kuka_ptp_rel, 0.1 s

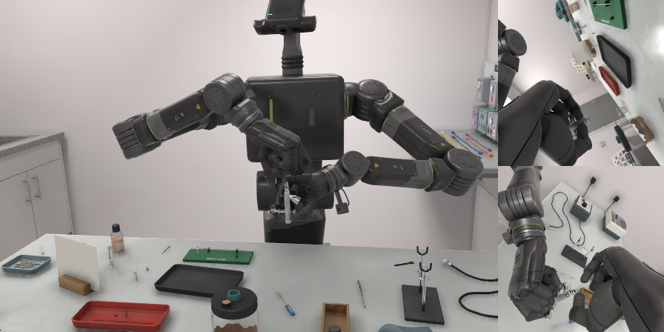R joints 81 36 -64 99 98 -72 -12, 447 -40 240, -4 9 -99, 26 96 8, 7, tips 17 31 106, 18 63 107, 6 43 74, -10 40 66, -21 39 59. L joints 51 37 -72 122 20 -30 -40, 445 -44 150, 90 -33 -29, 35 94 1, 0, tips 18 -35 106, 19 -55 108, 7 -45 62, -11 -43 55, -23 -42 51. Torso joints 370. Base. Camera 1378 -71 502, -97 -5 -24, -4 100 -4

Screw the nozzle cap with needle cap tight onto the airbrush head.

R: PTP_REL {A1 -0.18, A2 -0.42, A3 0.26, A4 -0.93, A5 1.06, A6 -0.70, A7 -2.22}
R: GRIP(7.6)
L: PTP_REL {A1 -0.40, A2 -0.07, A3 0.18, A4 -0.12, A5 -0.61, A6 0.35, A7 -0.10}
